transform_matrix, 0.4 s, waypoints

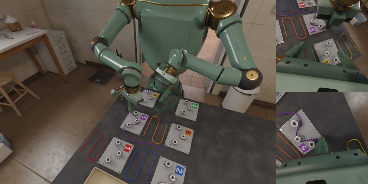R 505 -13 818, 14 -4 -99, -29 -96 0, 0. L 393 60 869, 61 -31 -73, -46 -89 0, 110. Camera 896 277 1374, -63 -39 -67, -49 87 -4
right matrix: 0.947 -0.291 0.137 0.505 -0.289 -0.957 -0.038 -0.013 0.142 -0.004 -0.990 0.818; gripper: 0.000
left matrix: 0.649 -0.461 0.605 0.393 -0.340 -0.888 -0.311 0.060 0.680 -0.004 -0.733 0.869; gripper: 0.110

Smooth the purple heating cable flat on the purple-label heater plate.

right matrix: 0.947 -0.291 0.135 0.492 -0.288 -0.957 -0.038 -0.004 0.140 -0.003 -0.990 0.816; gripper: 0.001
left matrix: 0.650 -0.460 0.605 0.393 -0.340 -0.888 -0.311 0.060 0.680 -0.004 -0.733 0.869
